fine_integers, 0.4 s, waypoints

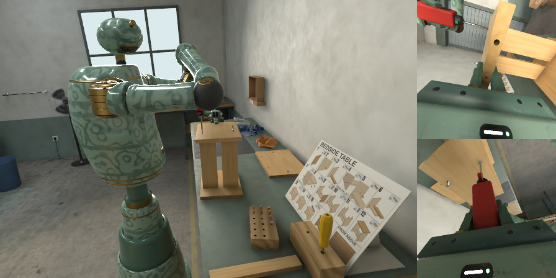R 330 35 1281, 18 46 -87, -94 35 -1, 42. L 412 179 1110, -9 -100 0, 0 0 -100, 18. Base. Camera 284 -994 1443, 7 94 -32, 99 -9 -7
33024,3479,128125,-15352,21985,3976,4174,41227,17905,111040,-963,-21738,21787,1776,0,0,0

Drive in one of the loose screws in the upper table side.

33145,3521,127306,-14931,22304,3936,102,41218,17899,110893,-966,-21773,21722,0,-11,-4,-3
